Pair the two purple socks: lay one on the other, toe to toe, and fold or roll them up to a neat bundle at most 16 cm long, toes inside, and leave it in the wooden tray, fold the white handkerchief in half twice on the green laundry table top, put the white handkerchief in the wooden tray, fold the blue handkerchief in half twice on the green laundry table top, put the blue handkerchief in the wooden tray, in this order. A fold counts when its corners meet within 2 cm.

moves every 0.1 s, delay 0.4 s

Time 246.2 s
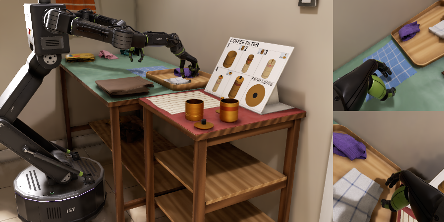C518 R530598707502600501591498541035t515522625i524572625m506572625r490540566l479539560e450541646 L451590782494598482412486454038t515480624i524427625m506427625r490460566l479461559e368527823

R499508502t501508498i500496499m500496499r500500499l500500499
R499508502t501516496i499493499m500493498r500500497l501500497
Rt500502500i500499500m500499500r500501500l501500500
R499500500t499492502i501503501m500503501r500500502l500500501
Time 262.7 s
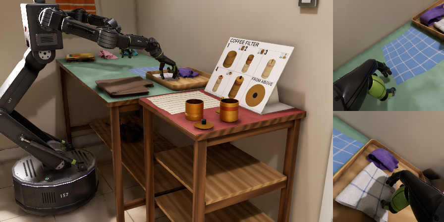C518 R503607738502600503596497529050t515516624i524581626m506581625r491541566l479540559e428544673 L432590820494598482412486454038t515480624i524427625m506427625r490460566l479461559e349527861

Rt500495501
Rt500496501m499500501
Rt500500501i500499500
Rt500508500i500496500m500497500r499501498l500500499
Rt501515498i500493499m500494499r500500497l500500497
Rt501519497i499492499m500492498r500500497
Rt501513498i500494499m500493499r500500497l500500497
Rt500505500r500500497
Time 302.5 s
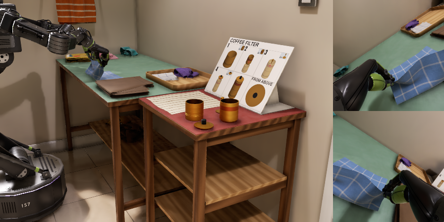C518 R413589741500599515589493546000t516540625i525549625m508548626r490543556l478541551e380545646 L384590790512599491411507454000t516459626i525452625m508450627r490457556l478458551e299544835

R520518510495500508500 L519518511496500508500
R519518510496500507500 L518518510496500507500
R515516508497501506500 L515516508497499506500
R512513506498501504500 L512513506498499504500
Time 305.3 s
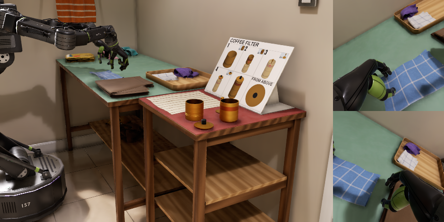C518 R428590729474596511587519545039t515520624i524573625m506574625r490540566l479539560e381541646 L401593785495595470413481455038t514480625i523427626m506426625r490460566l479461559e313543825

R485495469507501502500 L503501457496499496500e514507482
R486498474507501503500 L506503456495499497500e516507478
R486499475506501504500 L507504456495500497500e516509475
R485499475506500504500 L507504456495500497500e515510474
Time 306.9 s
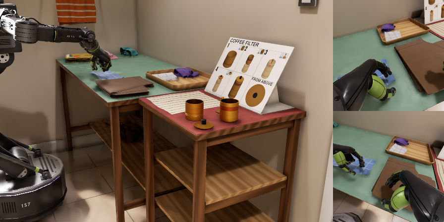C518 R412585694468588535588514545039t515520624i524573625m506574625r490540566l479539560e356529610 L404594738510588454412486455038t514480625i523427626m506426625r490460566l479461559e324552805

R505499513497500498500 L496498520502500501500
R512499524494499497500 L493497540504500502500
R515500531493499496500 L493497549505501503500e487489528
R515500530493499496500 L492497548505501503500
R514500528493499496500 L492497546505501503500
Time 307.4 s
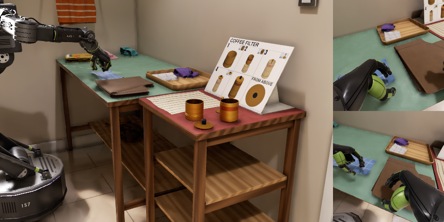C518 R412585694468589534588514545039t515520624i524573625m506574625r490540566l479539560e358530611 L404594739510589455412486455038t514480625i523427626m506426625r490460566l479461559e323552807

R514500529493499495500t500504500i500497500m500496500e523509530 L493497546506501503500t501498500i500502500m500501500
R514503531493500494500t500505499i500499500m500498499l500500499e523507533 L494498545507500502500t501493499i500504499m500503499
R516506535493502493500t500503500i500497500m500497500e522507536 L496501545509499502500t500497500i500503500m500504500
R517509538493504492500t500505499i500499500m500498500e521510541 L498503545511498501500t500494499i500503499m500503499r500500499
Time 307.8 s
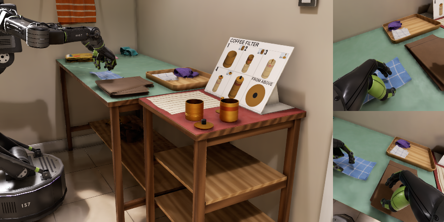C518 R418585705472592526588514545039t515520624i524573625m506574625r490540566l479539560e366536619 L401593757506592460412486454038t514480625i523427626m506426625r490460566l479461559e318549816

R517511541493504490500t500500501m500499501 L500503545512498501500t500501500i501500500m500499500r500499500
R517513542493504490500t500504500i500498500m500498500r500500499 L500504546513498501500m500500501
R517513542494505490500t500498500i500499500m500500501r499500500l500500501 L501504545514497500500i500499501m500500501r500500501
R517512542494505490500t500498500m500501500r500500501 L501504546514497500500m500501500e496492506
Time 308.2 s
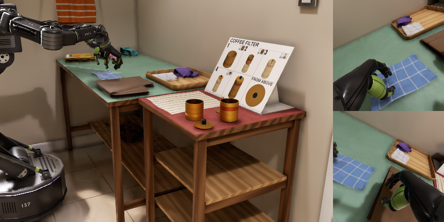C518 R426587719479597516589512544032t515524624i524571625m506571625r490540566l479539559e376539634 L399593777503596471413488453031t515475624i523430625m506429625r490460566l479461559e312545825

R516512539494504490500m500501500r500500501 L500504542512497500500
R509507524496503493500 L499502526507498500500
hold
L499498499501500500500
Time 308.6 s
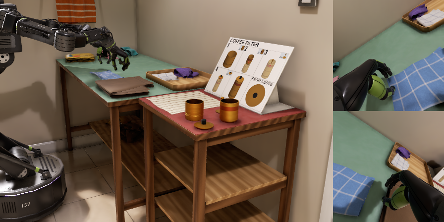C518 R436594738495600505593503536029t515526624i524569625m506569626r490540566l479539560e384545659 L400596800503600492415498448031t515476624i524430626m506430626r490460566l479461559e309542829

R499499498 L499498498
hold
hold
R499500501 L499500500
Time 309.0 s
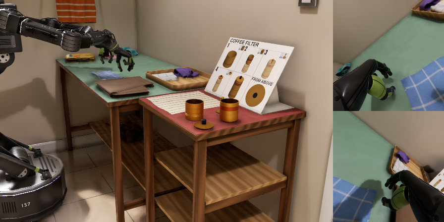C518 R439597747502600500594498533031t515524624i524569625m506570625r490540567l479539560e385546667 L400597810502600501416502446031t515476624i524430626m506430625r490460566l479461559e308541830

L499500500
R499499500
hold
hold
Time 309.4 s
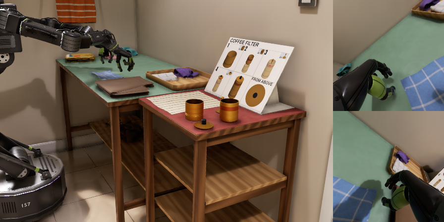C518 R440597747503600501594497533031t515524624i524569625m506570625r490540567l479539560e385546667 L400597810502600501416503446031t515476624i524430626m506430625r490460566l479461559e308541830

R494506505500496500500t500505500i500496500m500495500 L504506492500503500500t500496500i500506499m500505500
R490512509500492500500 L508512484500505500500
R489515510500491500500i500496500m500496500 L509515481500505500500i500504500
R490514508501493500500t500504499i500499500m500498499r500500499l500500499 L508514484500505500500t500498500i500501500r500500499
R493512505501495500500t500499500i500501500m500499500 L505512490t500493498i499504499m500503498r500500498l500499499
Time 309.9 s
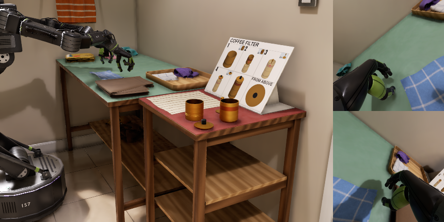C518 R439597747503600501594497533030t515524624i524569625m506570625r490540567l479539560e385547668 L401598810502600501415503447031t515476624i524430626m506430625r490460566l479461559e309542829

R495510503t500505499i500498500m500497499 L502509495500502499500t500499500i500502500m500501500r500500499l500499500
R498508501t501510497i499495499m500494498r500500497l501501498 L499509498t500494499i500503499m500504499r500500499l500500499
R499508501t501514496i499493498m500493497l501501497e500500503 L499508500t500501500i500499500m500499500r500500501l500500501
Rt500495501i500502500m500503501r500500501l500500501e500499502 L499504500t500503501i500497501m500498501
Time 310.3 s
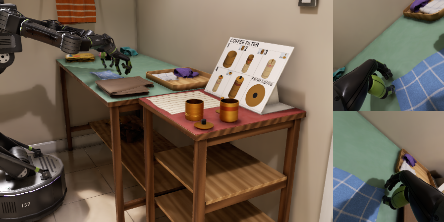C518 R436603751502600501590497543021t515529624i524565625m506565625r490540566l479539560e384549668 L404604803502600501412502453022t515472624i524435625m506435625r490460566l479461559e312545825

R499500500t499490503i501504501l500500502 Li500497501
hold
Rl500500501 L499499500
hold
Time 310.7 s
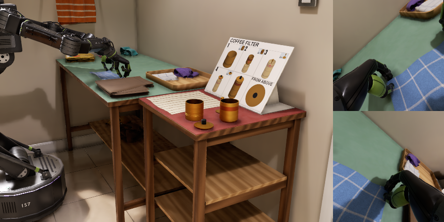C518 R435608752502600501589497545004t516540621i523560624m506559623r490540563l479540557e383551669 L405608802503600501411503454015t515468623i523438625m506437624r490460565l479461559e313547823

Rt500498500
R499499499
hold
hold
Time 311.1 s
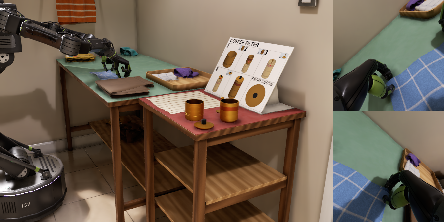C518 R435608752502600502589497545020t515529624i524564625m506564625r490540566l478539560e383551669 L405609802503600501411503454021t515471624i523435625m506435625r490460566l478461560e313547823

hold
R498499499t500501500m500499500 L498499499t500497500i500502500m500502500
R497499499t501506499i500498500m500497499r500500499l501500499 L497499499t500492498i500504499m500504499r500500498l500500498
R496499498t500504500i500497500m500495500r500501500l501500500 L497499499t500495500i500505500m500505500r499500500l501500500
R496499498i500496501r500500501 L496499499t500498500i500501500m500501500r500500501
R497499498t499502501i500496501m500496501r500500501 L496499499t500495499i500502499m500502499r500500499l500500499
R496499498i500495500m500496500 L496499498t500497500i500505500m500505500r500500501l500501500
R496499498t500503500i500493499m500495500 L496499498i500503501m500504501r500500501l500500501
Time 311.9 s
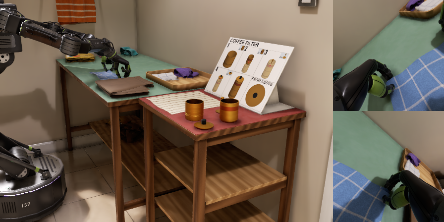C518 R434608751502600502589497545016t515532624i524563625m506562625r490540565l479539559e383551668 L405609802503600501411503454013t515466623i523438625m506438625r490460565l478461559e312547823

R496499498t500504500i500494500m500495500 L496499499t500499501i500503500m500504500r500500501
Rt500504500i500495500m500495500 Lt500498501i500506500m500505500
Rt500504500i500494500m500495500 Lt500497501m500505500
Rt500504500i500493499m500495500 Lt500495500i500506500m500505500
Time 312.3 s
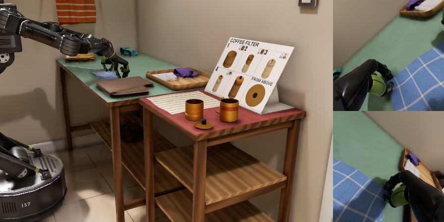C518 R433608751502600502589497545009t515535624i524559626m506558625r490540566l479539560e383551667 L404609801503600501411503454006t515463623i524441625m506441625r490460565l479461559e312548824

Rt500505500m500495500 Lt500493500i500507499m500506500
Rt500507499 L499499499t500493499m500505499
Rt500506499i499497499 Lt500494499i499503499m500502499
Rt501509497i498496498m499495497r500500499l500500499 Lt500492497i499503499m499504498r500500499l500500499
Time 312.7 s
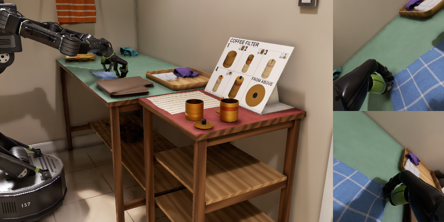C518 R433608750502600502589497545000t515538625i525553626m506552626r490540566l479539560e383551666 L403609801503600501411503454000t515462625i524447626m506447626r490460566l479461560e311548824

Rt501513496i497494498m499493496r500500497l500500497 L499499500t501488496i498505498m499506497r500500497l500500497
R499499500t502516494i497493497m499492495 L499497500t501490496i499504498m500504497r500500498l500500498
R499496500r500500497l501500497 L500494501t501500498i500496500m500496499
R500494501r500500497 L500492500t500510500i500488501m500487501r500500502l500500501
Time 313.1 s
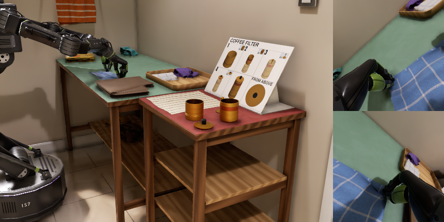C518 R433608750502600502589497545000t515538626i525548625m507550627r490540566l479539560e383551666 L403609801503600501411503454000t515459626i524452625m507450626r490460566l479461560e311548824

R502494502r500500497l501501498 L500490499t500513500i499486500m500487500l500500502
R503494502r500500497l500500498 L500489498i500489500m500490500
R503495502r500500497l500500498 L500489498i499494500
R503496502l500500498 L499491498i500498500l501500500e503493500
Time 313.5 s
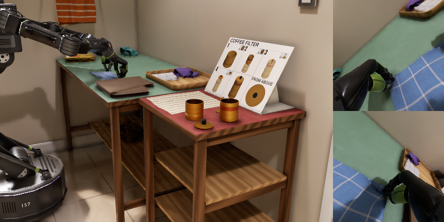C518 R433607750502600501589497545000t515540625i524547625m507549626r490540563l479539556e383551666 L403607801503600501411503454000t515458624i525449625m506448625r490460564l478461558e311547824

Rr500501498l500501498 Lt500501500
hold
Rr499501499l500501499
Rr499501499l500501499
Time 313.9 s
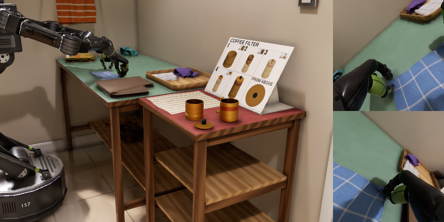C518 R434606751502600501589497545000t515540625i524547625m507549626r491540559l479540553e383550668 L403603800503600501411503454020t515470625i524436625m506436625r490460566l478461560e312545825

R500498500
R503497502r500501499l500501499
R505498504r500501499
R505501504r500502499
R504504503
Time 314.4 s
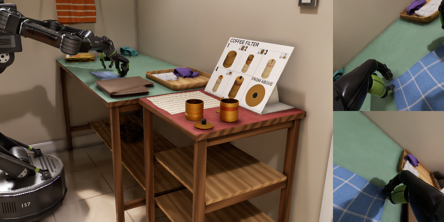C518 R435606751502600502589497545000t515540625i524547625m507549626r490541557l478541551e383550668 L403603800503600501411503454020t515471625i524436625m506435625r490460566l479461559e312544825

R502505501
R500504501
hold
hold
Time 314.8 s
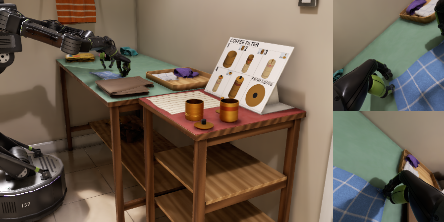C518 R437606753502600501589497545000t515540625i524547625m507549626r490543556l478542551e384550671 L403603800503600501411503454020t515471625i524436625m506435625r490460566l479461559e312544825

hold
R501499500t501512496i498496499m499495497r500500501l500500501
R502499501t501504498i500504501m499502499r500499502l501498504
R504497503t500494499i500513501m499511499r500499505l501498506
R505495503t501498500i501509502m499506500r500498505l501498506 L499498499499500500500t500506500i500494500m500494500
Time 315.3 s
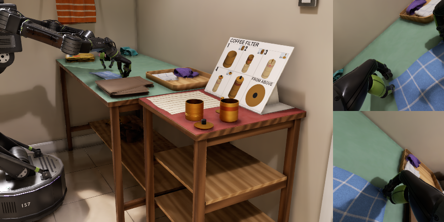C518 R438608753502600502589497545000t515540625i524547625m507549626r490543556l478542551e383551671 L403603800503600501411503454020t515471625i524436625m506435625r490460566l479461559e312544825

R504491502t501486500i500516499m500516500l500499504 L496492495494499501500t500509500i500491500m500491500
R503487501i500513500m500511500r500500502l500499503 L492485491489499502500
R502485500t500491500i500508499r500500502l500500502 L491482488487500503500
R501484497r500500502 L492484488487500502500
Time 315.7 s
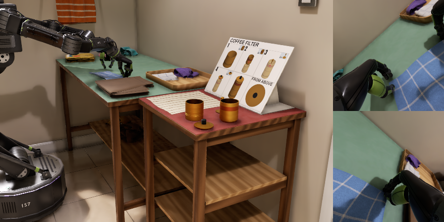C518 R439607754502600502589497545001t515538624i524554626m506555625r490542560l479540555e383550673 L403603800503600501411503454021t515471625i524435625m506435625r490460566l479461559e312544825

R499484489501500502500t500493500i500506499m500507500r500500502 L493486487488499502500
R495484480502500504500m500506500r500500502 L494489485490499501500
R488483468503500506500e500491465 L497491482493500500500
R483484459504500508500r500499501e497490455 L498494481496500499500
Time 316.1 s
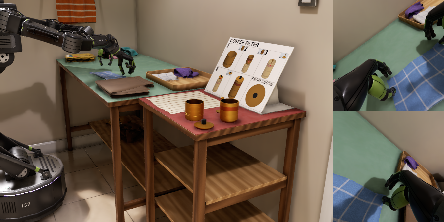C518 R441601754502600502589497545026t515526624i524567625m506567625r490541564l478539559e384548673 L400597795499599483412491454038t515480624i524427625m506427625r490460566l479461559e310543828

R482484454505500509500 L499495480497500498500
R481483454505500509500 L499495480
R481483455505500509500 L499495481498499499500
R481484456505501509500 L499495481497499498500e505499495
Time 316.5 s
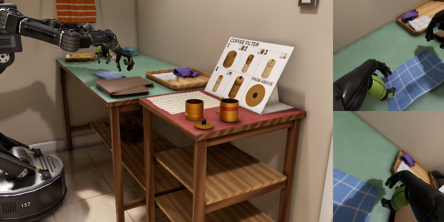C518 R438595744496600505589501545038t515521624i524573625m506573625r490541566l478539560e385545664 L399593788499596472412486455038t515480624i524427625m506426625r490460566l479461559e309543828

R481486456505501508500 L500497475496500498500
R480488458506500508500 L503498468495500498500
R481493463507500507500 L506501461495499497500
R483497469507501505500 L509503456495499497500
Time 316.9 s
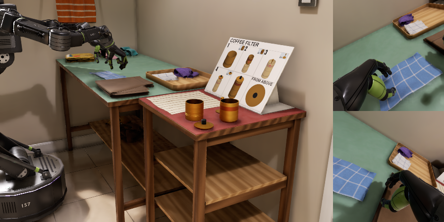C518 R428588722482597514589510545038t515520624i524573625m506573625r490540566l478539560e378540637 L399591778502595469412486454038t515480625i524427625m506426625r490460566l479461559e312544826

R483499472507501504500 L510504453495499497500e519507473
R483499472507501504500 L510504453495499497500
R483498472507501504500 L509504452495499497500
R484498474506501504500 L508504455495499497500
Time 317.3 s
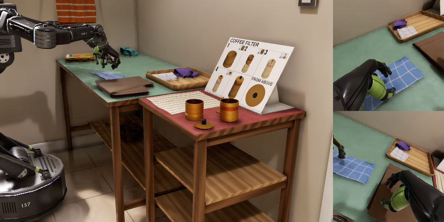C518 R420585706474593524588514545038t515520624i524573625m506573625r490540566l478539560e367536621 L402592761505592462412486455038t515480625i524427625m506426625r490460566l479461559e317548818

R490498485504501502500 L505501474
R496499495 L501500492498500499500
hold
hold
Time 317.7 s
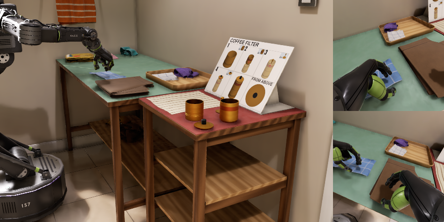C518 R414585696470590533588514545038t515520624i524573625m506573625r490540566l479539560e359531612 L406593742508589456412486455038t515480625i524427625m506426625r490460566l479461559e323550808

hold
hold
L499498499
hold
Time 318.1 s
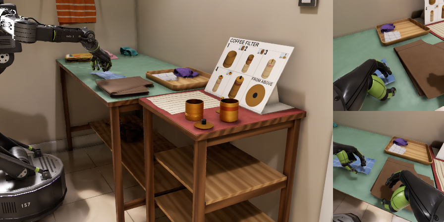C518 R412585693469588535588514545038t515520624i524573625m506573625r490540566l479539560e356529609 L407594738510588454412486455038t515480625i524427625m506426625r490460566l479461559e325552803

L498498501
L498498501
hold
hold
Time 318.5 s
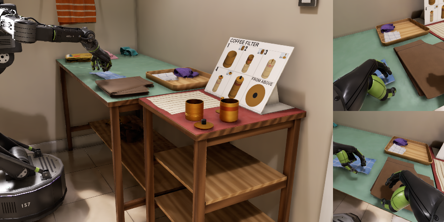C518 R412585693469588535588514545038t515520624i524573625m506573625r490540566l479539560e356529609 L407594738510588454412486455038t515480625i524427625m506426625r490460566l479461559e325552803

L498512502
L498524503e497509498
L498525504
L498518503
L498513502
